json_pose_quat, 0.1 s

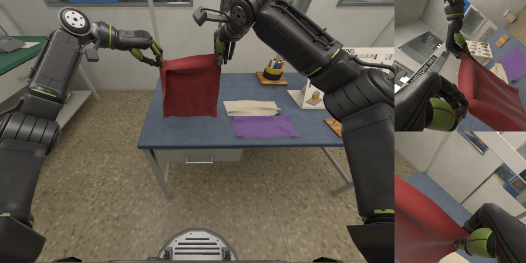R 635 -74 1099, 17 2 -98, 97 14 17, 0, tips 12 45 125, 17 53 126, 3 50 126, -13 47 122, -27 49 109. L 626 144 1096, 35 -38 -86, -15 88 -45, 0, tips 15 -47 121, 22 -57 126, 4 -51 123, -13 -51 121, -27 -53 109. Base. Head 0 48. Camera 103 0 1318, 67 0 -74, 0 -100 0
{"right": {"position": [0.635, -0.074, 1.099], "rotation": [0.057, 0.652, 0.753, 0.065], "gripper": 0.000, "thumb": [0.012, 0.045, 0.125], "index": [0.017, 0.053, 0.126], "middle": [0.003, 0.050, 0.126], "ring": [-0.013, 0.047, 0.122], "little": [-0.027, 0.049, 0.109]}, "left": {"position": [0.626, 0.144, 1.096], "rotation": [0.157, -0.115, 0.957, -0.216], "gripper": 0.000, "thumb": [0.015, -0.047, 0.121], "index": [0.022, -0.057, 0.126], "middle": [0.004, -0.051, 0.123], "ring": [-0.013, -0.051, 0.121], "little": [-0.027, -0.053, 0.109]}, "base": [0.000, 0.000, 0.000], "head": [0.001, 0.837]}

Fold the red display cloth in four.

{"right": {"position": [0.641, -0.064, 1.094], "rotation": [0.058, 0.656, 0.750, 0.064], "thumb": [0.017, 0.070, 0.114], "index": [0.019, 0.036, 0.119], "middle": [0.005, 0.043, 0.122]}, "left": {"position": [0.632, 0.154, 1.091], "rotation": [0.167, -0.139, 0.953, -0.213], "thumb": [0.017, -0.061, 0.115], "index": [0.021, -0.043, 0.121], "middle": [0.004, -0.050, 0.122], "ring": [-0.013, -0.050, 0.121], "little": [-0.027, -0.052, 0.109]}}
